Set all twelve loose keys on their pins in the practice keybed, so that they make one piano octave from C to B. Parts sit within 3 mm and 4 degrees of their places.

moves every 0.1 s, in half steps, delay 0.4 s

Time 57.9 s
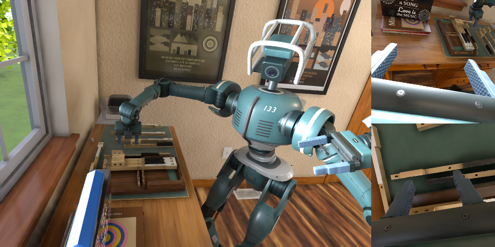C523 R448625486489591540597501524063e480567531 L593566380410541513511491599110e672611382

R506532567
R505536548499500498500
R503532526
R501520512
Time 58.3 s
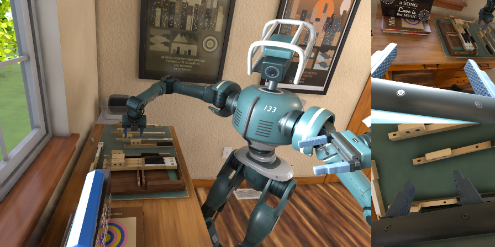C523 R450626506489591539597501525063e486567551 L593566380410541513511491599110e672611382

R499510504
hold
hold
hold
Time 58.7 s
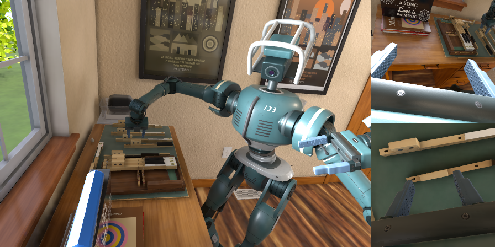C523 R451633515490592539597500525063e490569560 L593566380410541513511491599110e672611382

R500506500498498501500
R500514500
R501524502499500502500
R500530500
R500532500498500501500
